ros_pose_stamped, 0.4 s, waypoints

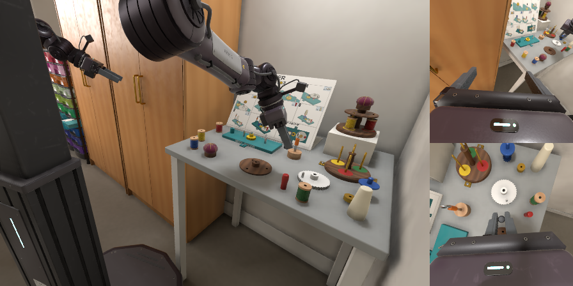R 271 -510 105, 1 -50 -87, -100 -3 0, 15. L 372 194 227, 49 -72 -49, -80 -59 8, 110. Base. Camera -342 -480 347, 87 29 -40, 33 -94 5
right_pose: {position: {x: 0.2713, y: -0.5096, z: 0.1054}, orientation: {x: 0.693, y: -0.674, z: 0.184, w: 0.179}}
right_gripper: {position: 0.0148}
left_pose: {position: {x: 0.3721, y: 0.1944, z: 0.2267}, orientation: {x: 0.781, y: -0.370, z: 0.433, w: 0.256}}
left_gripper: {position: 0.1100}
base: {forward: 0.0000, left: 0.0000, turn_left: 0.000}

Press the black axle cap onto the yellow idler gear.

right_pose: {position: {x: 0.3934, y: -0.4345, z: 0.1001}, orientation: {x: 0.757, y: -0.592, z: 0.219, w: 0.169}}
right_gripper: {position: 0.0000}
left_pose: {position: {x: 0.3723, y: 0.1945, z: 0.2265}, orientation: {x: 0.780, y: -0.371, z: 0.434, w: 0.256}}
